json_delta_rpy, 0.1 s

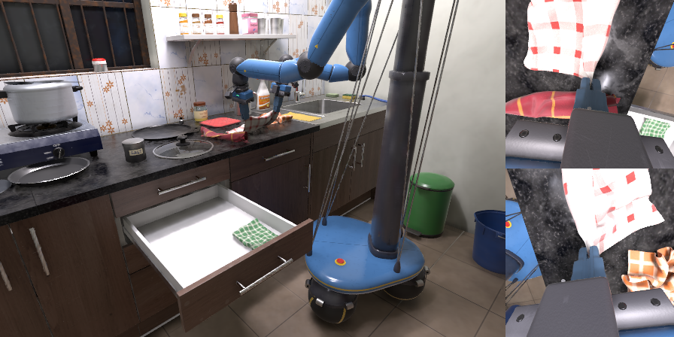R 416 -183 900, 20 10 -97, 81 -58 10, 2. L 536 -15 900, -4 -21 -98, -81 58 -9, 2. Base. Camera 215 1294 1182, 20 -91 -37, -98 -21 -4

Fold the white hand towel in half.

{"right": {"position": {"x": -7.7, "y": 4.5, "z": -1.1}, "grip": 0.01}, "left": {"position": {"x": -7.8, "y": 4.6, "z": -1.0}}}
